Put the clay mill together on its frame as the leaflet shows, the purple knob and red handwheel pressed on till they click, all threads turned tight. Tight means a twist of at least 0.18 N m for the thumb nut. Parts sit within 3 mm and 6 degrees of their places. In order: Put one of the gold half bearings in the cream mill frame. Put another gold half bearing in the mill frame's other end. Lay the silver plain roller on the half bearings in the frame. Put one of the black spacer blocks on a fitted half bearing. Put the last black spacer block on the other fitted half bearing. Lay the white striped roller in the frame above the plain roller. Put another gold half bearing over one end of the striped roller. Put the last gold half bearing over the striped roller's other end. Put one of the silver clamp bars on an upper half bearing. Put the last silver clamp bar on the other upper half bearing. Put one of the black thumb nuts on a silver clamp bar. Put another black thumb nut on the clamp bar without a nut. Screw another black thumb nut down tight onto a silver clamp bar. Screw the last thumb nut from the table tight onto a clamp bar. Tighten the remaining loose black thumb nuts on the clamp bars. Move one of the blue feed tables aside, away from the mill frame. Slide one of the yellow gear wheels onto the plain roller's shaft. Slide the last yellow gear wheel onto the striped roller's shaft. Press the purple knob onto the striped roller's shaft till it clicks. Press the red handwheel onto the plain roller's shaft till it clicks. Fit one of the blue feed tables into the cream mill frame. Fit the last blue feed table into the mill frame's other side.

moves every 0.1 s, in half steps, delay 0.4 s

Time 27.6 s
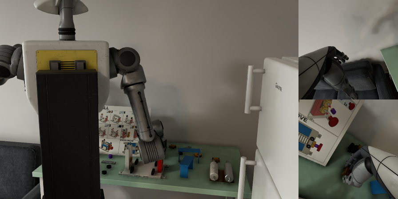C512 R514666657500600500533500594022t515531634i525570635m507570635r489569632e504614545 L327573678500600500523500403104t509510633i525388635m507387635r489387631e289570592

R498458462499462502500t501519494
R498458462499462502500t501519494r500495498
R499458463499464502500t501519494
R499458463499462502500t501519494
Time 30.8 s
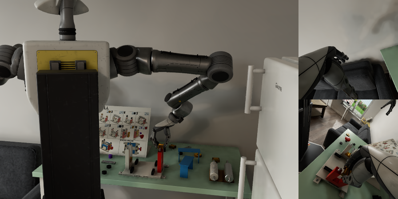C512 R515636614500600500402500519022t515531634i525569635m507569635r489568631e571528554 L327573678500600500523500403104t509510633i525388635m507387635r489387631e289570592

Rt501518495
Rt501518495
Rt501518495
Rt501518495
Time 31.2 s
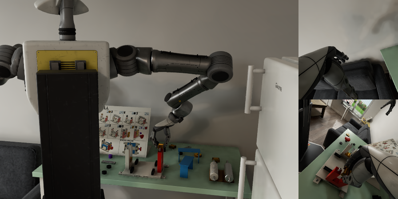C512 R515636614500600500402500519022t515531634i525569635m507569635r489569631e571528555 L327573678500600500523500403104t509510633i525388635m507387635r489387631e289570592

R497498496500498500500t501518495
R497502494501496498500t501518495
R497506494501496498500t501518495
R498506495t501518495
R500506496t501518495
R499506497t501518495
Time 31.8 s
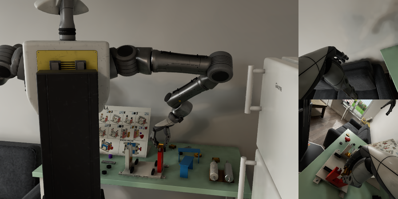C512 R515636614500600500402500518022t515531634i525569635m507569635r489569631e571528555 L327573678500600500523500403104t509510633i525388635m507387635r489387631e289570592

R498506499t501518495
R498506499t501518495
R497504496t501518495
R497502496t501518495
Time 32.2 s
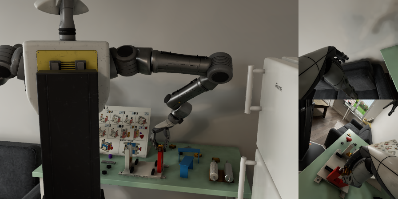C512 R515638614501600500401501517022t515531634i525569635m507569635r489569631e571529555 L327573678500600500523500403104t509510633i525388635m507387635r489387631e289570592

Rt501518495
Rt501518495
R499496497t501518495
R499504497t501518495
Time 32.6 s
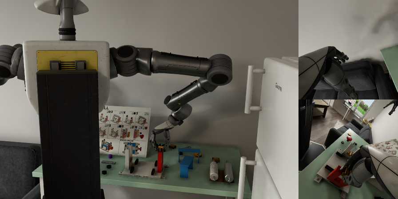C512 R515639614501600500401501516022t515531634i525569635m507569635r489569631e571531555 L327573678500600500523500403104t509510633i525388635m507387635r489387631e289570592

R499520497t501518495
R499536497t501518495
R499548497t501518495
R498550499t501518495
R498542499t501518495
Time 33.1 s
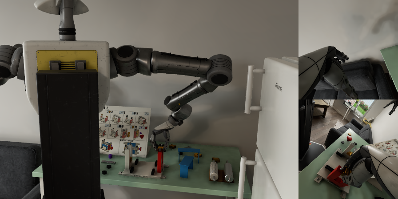C512 R515641614501600500401501517022t515531634i525569635m507569635r489569631e571534555 L327573678500600500523500403104t509510633i525388635m507387635r489387631e289570592

R499534497t501518495
R499524497t501518495
R499518497t501518495
R499512497t501518495
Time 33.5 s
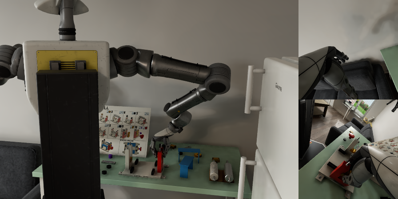C512 R515650614501600500401501516022t515531634i525569635m507569635r489569631e570542555 L327573678500600500523500403104t509510633i525388635m507387635r489387631e289570592

R499508497t501518495
Rt501518495
Rt501518495
Rt501518495m499497499
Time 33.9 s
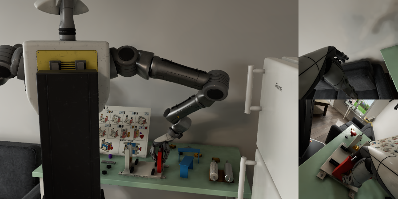C512 R515657614501600500401501517022t515531634i525569635m507569635r489569631e568548554 L327573678500600500523500403104t509510633i525388635m507387635r489387631e289570592

Rt501518495
Rt501518495i498490497
Rt501518495m500497499
Rt501518495
R499500497t501518495
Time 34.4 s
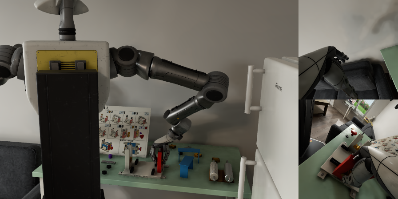C512 R515658614501600500401501517022t515531634i525569635m506569634r489569631e568549554 L327573678500600500523500403104t509510633i525388635m507387635r489387631e289570592

Rt501518495
R499498497t501518495
Rt500518495
R499500497t500514497i500492498
Rt500505499i500497499m500499500r500499500
R499498497t500499500i500501500m500501500r500501500
hold
Ri500501500m500501500r500501500
Rt500499500m500501500r500501500
Rt500497500i500503500m500503500r500503500
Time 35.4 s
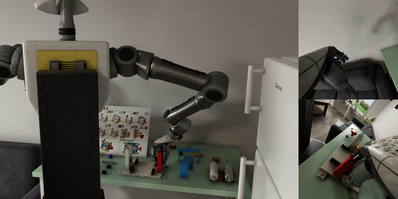C512 R515658614501600500401501517023t515530634i525570635m506570635r489569631e568549554 L327573678500600500523500403104t509510633i525388635m507387635r489387631e289570592

Rt499493500i500507500m500507500r500508500
Rt499491500i500510500m500510501r500511500
Rt498490500i500511500m500511501r500512500
Rr500508500
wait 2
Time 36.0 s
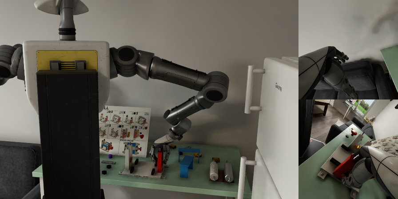C512 R515658614501600500401501517032t514526634i524574635m506574635r489574631e568549554 L327573678500600500523500403104t509510633i525388635m507387635r489387631e289570592

hold
hold
hold
R499494497
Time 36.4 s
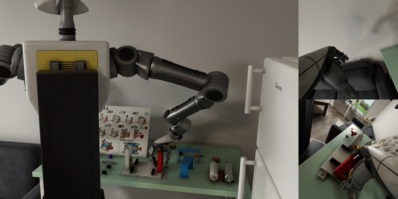C512 R515658614501600500401501517053t513516634i524585635m506585636r489586631e568549554 L327573678500600500523500403104t509510633i525388635m507387635r489387631e289570592

R499482497
R499470497
R499456497
R498442499
R499420497
R504404497
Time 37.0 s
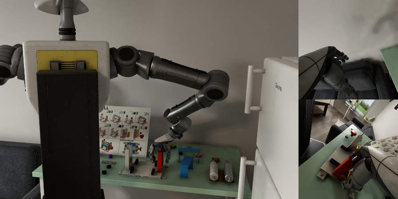C512 R515655614501600500401501516053t513516634i524585635m506585636r489586631e569547554 L327573678500600500523500403104t509510633i525388635m507387635r489387631e289570592

R524410493e504418484
R550430488e493468437
R578470481e482532406
R598506478500502500500e473576406
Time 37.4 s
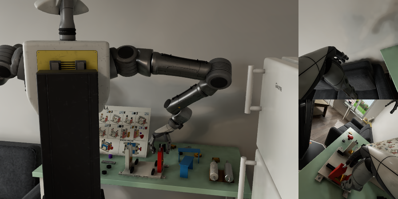C512 R516638614501600500401501517053t513516634i524585635m506585636r489586631e571529555 L327573678500600500522500403104t509510633i525388635m507387635r489387631e289570592

R605526477e470590429
R607528478497502501500e478564461
R606528480e491530491
R605528482498502499500
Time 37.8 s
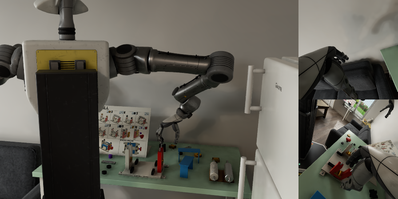C512 R528630611501600501401501517053t513516634i524585635m506585636r489586631e569527543 L327573678500600500522500403104t509510633i525388635m507387635r489387631e289570592

R604530483
R604530483501502498500
R605532486
R606534489e505532546
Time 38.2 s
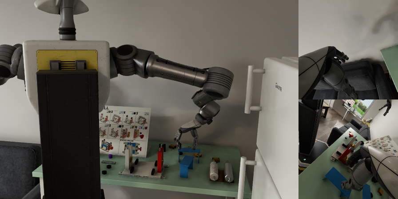C512 R551636607499600500402499518053t513516634i524585635m506585636r489586631e565541533 L327573678500600500523500403104t509510633i525388635m507387635r489387631e289570592

R605536491499502497500e507534558
R604536492
R602538491
R593542491
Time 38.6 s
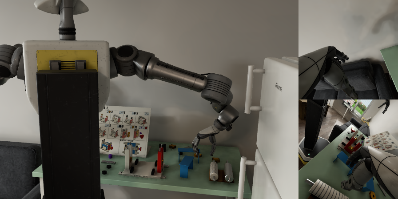C512 R573643605499600501402499519053t513516634i524585635m506585636r489586631e565548537 L327573678500600500522500403104t509510633i525388635m507387635r489387631e289570592

R563548493
R531550494
R509544496
R499534497
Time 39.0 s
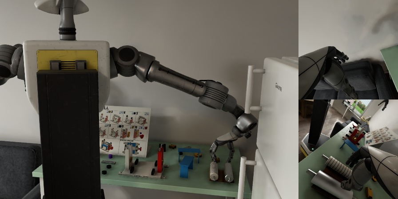C512 R596651603499600501402499520053t513516634i524585635m506585636r489586631e565557551 L327573678500600500522500403104t509510633i525388635m507387635r489387631e289570592

R497518496
hold
R499500497
R499500497500502500500
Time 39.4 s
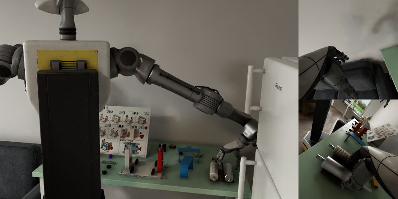C512 R602661603499600501402499520053t513516634i524585635m506585636r489586631e562566567 L327573678500600500522500403104t509510633i525388635m507387635r489387631e289570592

R498498499
hold
hold
hold
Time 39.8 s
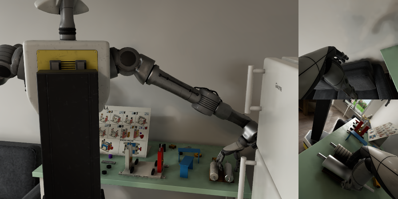C512 R602663603500600500402500520053t513516634i524585635m506585636r489586631e562568570 L327573678500600500523500403104t509510633i525388635m507387635r489387631e289570592

R497504496t501505500i500497500m500496500r500497500
R497512496t501509500i500493500m500492500r500493500
R496512498498498499500t502511500i500490500m500490500r500490500
R496508498t502511500i500489500m500490500r500489500
R497504496t500500499m500499500r500493500
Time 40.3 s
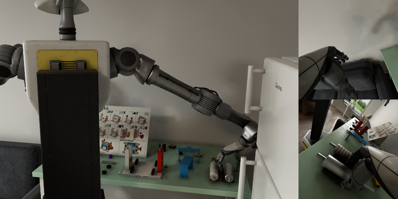C512 R602663603500600500402500521053t513516634i524585635m506585636r489586631e561568570 L327573678500600500523500403104t509510633i525388635m507387635r489387631e289570592

Rt501516496i500494498m500496498r500498500
R499498497t503534489i499487496m500493497r500496499
Rt505545482i498481493m500489495r500494498
R498492499t505542483
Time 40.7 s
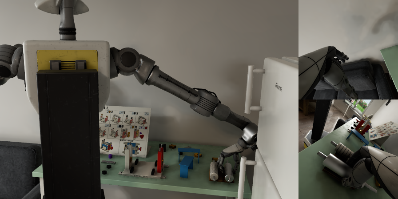C512 R602666603500600499402500520036t514523635i525575636m506575636r489575632e560570573 L327573678500600500522500403104t509510633i525388635m507387635r489387631e289570592

R495476502500502500500t505543482i498477492m500486495
R489456508500506500500t505543482
R476440523500512500500t505542482
R460430540502518501500t505543482e518446428
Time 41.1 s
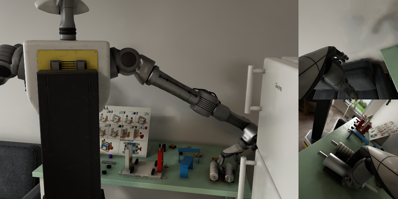C512 R602666602500600499402500520033t515526634i525575635m506575635r489575631e560570573 L327573678500600500522500403104t509510633i525388635m507387635r489387631e289570592

R447428553502524501500t505543482e518444437
R443432560502528501500t505543482e513450450
R441434564502528501500t505543482
R442434562502528501500t505543482
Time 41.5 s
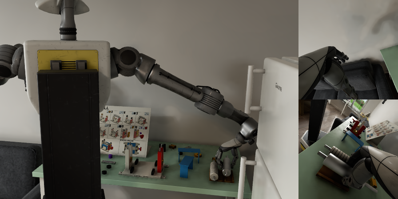C512 R598656608501600499404501528033t515526634i525575635m507575635r489575631e564562559 L327573678500600500523500403104t509510633i525388635m507387635r489387631e289570592

R438438560504528502500t505543482
R434444560504528502500t505543482
R425454555503528504500t505543482e508464493
R417466553502528501500t505543482e508466498
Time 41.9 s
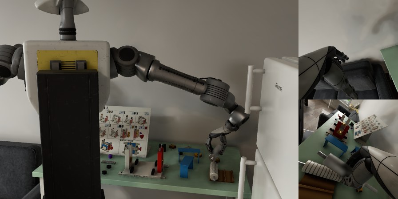C512 R587644620501600499410502544033t515526634i525575635m507575635r489575631e566554551 L327573678500600500523500403104t509510633i525388635m507387635r489387631e289570592

R412476550502528501500t505543482m499486496e507472504
R409480551502528501500t505543482e509468514
R408482548502528501500t505543482e512460529
R408480548503526499500t505543482e512456536
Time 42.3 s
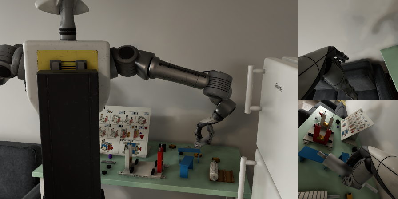C512 R572635632500600499421501562033t515526634i525575635m507575635r489575631e568546547 L327573678500600500523500403104t509510633i525388635m507387635r489387631e289570592

R407480546504526502500t505543482e508476536
R405480546504526502500t505543482e498530517
R405480546504526502500t505543482
R406480547504528500500t505543482
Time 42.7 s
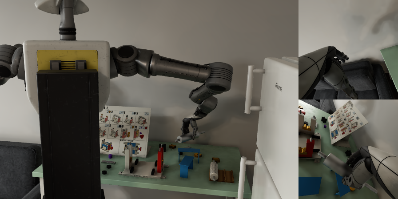C512 R551632644501600498438502578033t515526634i525575635m506575636r489575631e570535552 L327573678500600500523500403104t509510633i525388635m507387635r489387631e289570592

R411480547504526500500t505543482
R416480546504524502500t505543482
R430482537502520501500t505543482
R447486526502514501500t505543482
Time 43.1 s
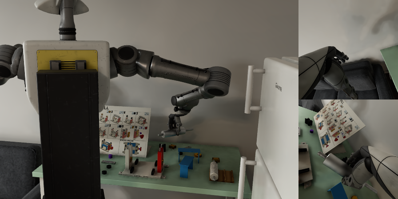C512 R532630654501600499454501589033t515526634i525575635m506575636r489575631e568550554 L327573678500600500522500403104t509510633i525388635m507387635r489387631e289570592

R471490512502508501500t505543482
Rt505543482
R500492496502500501500t505543482
Rt505543482
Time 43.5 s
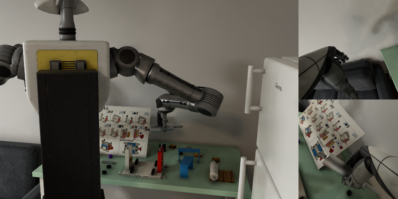C512 R517627663500600500468501595033t515526634i525575635m506575636r489575631e561568559 L327573678500600500523500403104t509510633i525388635m507387635r489387631e289570592

Rt505543482 B500500499
Rt505543482 B498501492
R496494498t505543482 B494502477
Rt505543482 B490502461
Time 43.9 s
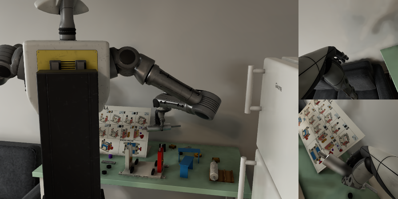C512 R516627663500600500470500595033t515526634i525575635m506575636r489575631e560570559 L327573678500600500523500403104t509510633i525388635m507387635r489387631e289570592

Rt505543482 B487503447
Rt505543482 B485504438
Rt505543482 B483505431
Rt505543482 B483505431
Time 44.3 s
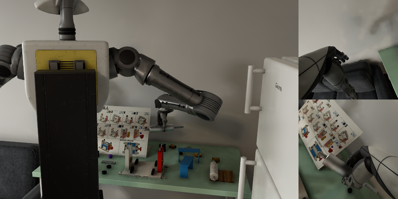C512 R523627655500600500476500597033t515526634i525575635m506575636r489575631e561570547 L336574682500600500516499401104t509510633i525388635m507387635r489387631e292570598

R496494500t505543482 B484505434
Rt505543482 B486504442
Rt505543482 B488503453
Rt505543482 B492502468
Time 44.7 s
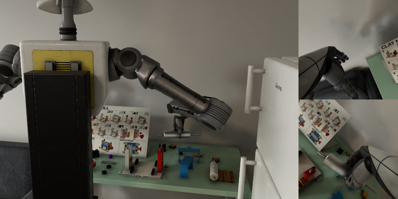C512 R544627625500600500495500600033t515526634i525575635m506575636r489575631e560570513 L366573688500600500497500400104t509510633i525388635m507387635r489387631e306570615

Rt504543482 B496501484
Rt504543482
Rt504543482
Rt504543482
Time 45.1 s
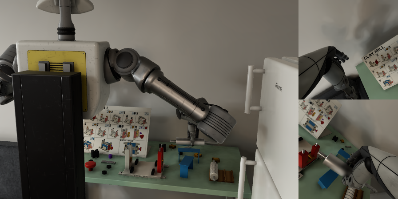C512 R554627603500600501509499600033t515526634i525575635m506575636r489575631e556570492 L386573689500600500483500401104t509510633i525388635m507387635r489387631e316570624

Rt504543482
Rt504543482
Rt504543482
Rt504543482
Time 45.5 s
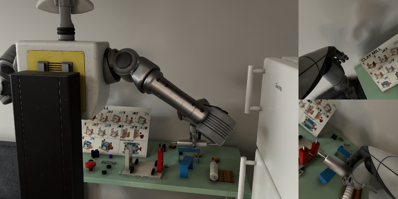C512 R555627601500600500510500599033t515526634i525575635m506575636r489575631e554570487 L388573690500600500482500402104t509510633i525388635m507387635r489387631e319570626

Rt504543482
Rt504543482
R496494498t504543482
R481494501t504543482
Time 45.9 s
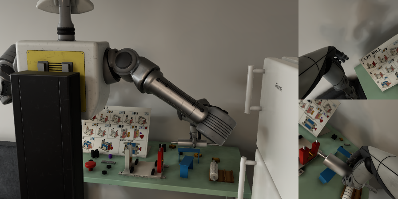C512 R555627600500600500510500599033t515526634i525575635m506575636r489575631e554570487 L388573689500600500482500402104t509510633i525388635m507387635r489387631e318570626

R461494509500502500500t504543482
R438492519t504543482
R419494524500502500500t504543482
R408494528500504500500t504543482
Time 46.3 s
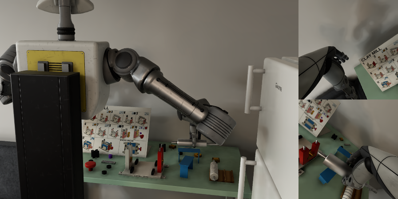C512 R554627601500600500510500599033t515526634i525575635m506575636r489575631e554571487 L388573689500600500482500402104t509510633i525388635m507387635r489387631e318570626

R403494528500504500500t504543482
R401496528500504500500t504543482
R401500528t504542482
R402504529501502503500t504542482
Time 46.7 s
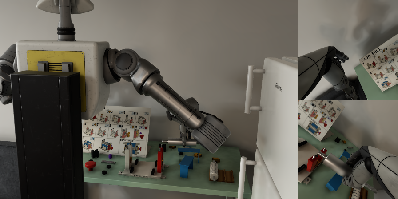C512 R539627606500600500513500599033t515526634i525575635m506575636r489575631e549582493 L388573689500600500482500402104t509510633i525388635m507387635r489387631e318570626

R402508529501504503500t504543482
R403510528t504542482
R406512527500502500500t504542482
R428518520500502500500t504542482r501493498
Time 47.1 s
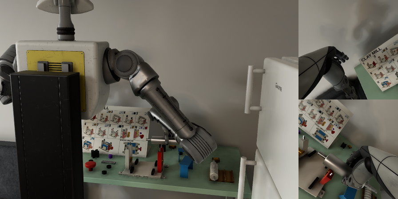C512 R518628612500600500515500599033t515526634i525575635m506575636r489575631e540596505 L388573689500600500482500402104t509510633i525388635m507387635r489387631e318570626

R452526513499502502500t504542482
R478530504t504542482
R494528499t504542483r500493498
R500516496t504542483m500486495
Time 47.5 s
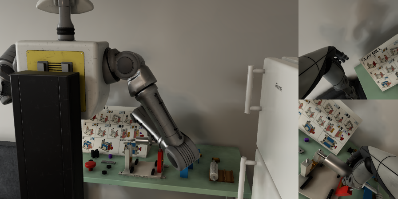C512 R501631618500600500518500598033t515526634i525575635m506575636r489575631e531605513 L388573689500600500482500402104t509510633i525388635m507387635r489387631e318570626

Rt504542482
R499496497t504542482
Rt504542482
Rt504542482
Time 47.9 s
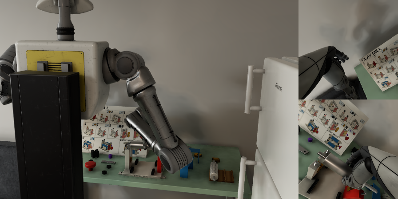C512 R496639619500600500518500598033t515526634i525575635m507575636r490575631e524609515 L388573689500600500482500402104t509510633i525388635m507387635r489387631e318570626

Rt504542482
R501494498t504542482
R502494496t504542482
Rt504542482
Rt504542483
R499494497501500498500t504542483
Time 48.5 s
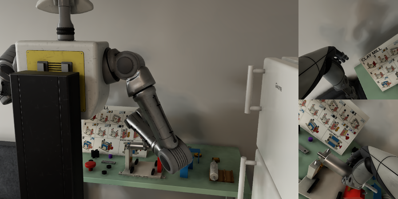C512 R496639619500600500518500598033t515526634i525575635m507575636r490575631e524609515 L388573689500600500482500402104t509510633i525388635m507387635r489387631e318570626

Rt504542482
R500502500502500501500t504542482
R500518500502500505500t504542482
R501534498501500507500t504542483
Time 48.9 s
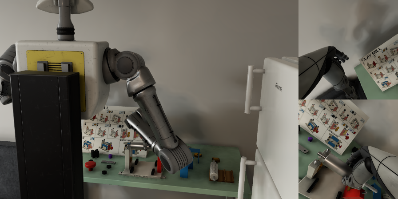C512 R497639619500600500518500598033t515526634i525575635m507575636r490575631e524609514 L388573689500600500482500402104t509510633i525388635m507387635r489387631e318570626

R501540498501500507500t504542483
R501538498502500505500t504542483
R501530498t504542482
R501520498t505542482
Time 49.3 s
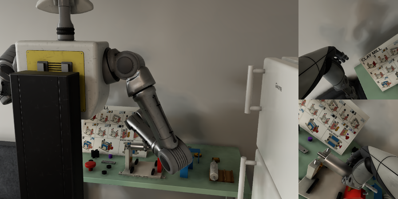C512 R497641619499600501518500598033t515526634i525575635m507575636r490575631e524609513 L388573689500600500482500402104t509510633i525388635m507387635r489387631e318570626

R502508496t505542483
R502500496t505542483
R502498496t505542483
R501500498t505542483
